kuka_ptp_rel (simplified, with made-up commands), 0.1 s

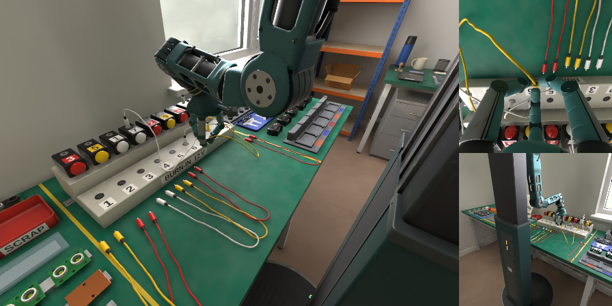R joints 5 2 96 -37 -110 -74, 361 -86 109, 4 1 -100, 50 87 3, 12, tips 0 -14 152, 12 7 152, -14 8 152. Torso joints 830. Base. Camera -12 304 442, 48 -66 -58, -80 -60 2

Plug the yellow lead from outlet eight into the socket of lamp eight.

PTP_REL {A1 -0.10, A2 -0.08, A3 0.42, A4 -0.21, A5 -0.10, A6 -0.14}
GRIP(0.0)
